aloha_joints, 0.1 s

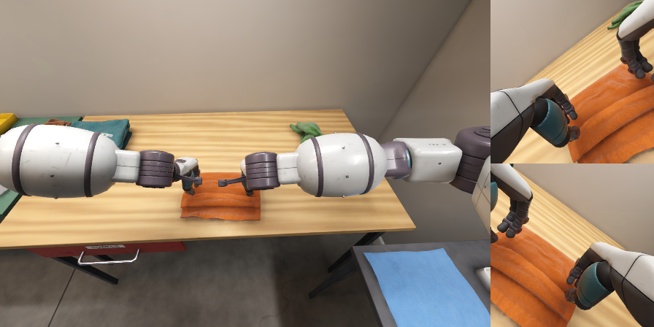R joints 89 37 -100 122 31 -79 91, 571 -13 894, -4 0 -100, 100 7 -4, 10, tips 22 43 152, 30 72 154, 6 74 154. L joints 106 55 -122 126 31 -59 90, 576 188 895, -4 0 -100, -100 6 4, 14, tips 22 -40 153, 30 -75 154, 5 -75 154. Torso joints 525. Base. Head 0 49. Camera 159 0 1498, 66 0 -75, 0 -100 0
[1.858, 0.966, -2.124, 2.199, 0.547, -1.036, 1.579, 0.12, 0.022, -0.040, 0.153, 0.030, -0.075, 0.154, 0.005, -0.075, 0.154, 1.545, 0.649, -1.752, 2.131, 0.548, -1.378, 1.588, 0.08, 0.022, 0.043, 0.152, 0.030, 0.072, 0.154, 0.006, 0.074, 0.154, 0.525, 0.000, 0.000, 0.000, 0.000, 0.850]

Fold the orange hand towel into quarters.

[1.841, 0.956, -2.123, 2.171, 0.534, -1.009, 1.567, 0.10, 0.022, -0.042, 0.153, 0.030, -0.074, 0.154, 0.006, -0.074, 0.154, 1.530, 0.646, -1.752, 2.108, 0.534, -1.349, 1.581, 0.10, 0.022, 0.043, 0.153, 0.030, 0.074, 0.155, 0.006, 0.074, 0.154, 0.525, 0.000, 0.000, 0.000, 0.000, 0.851]
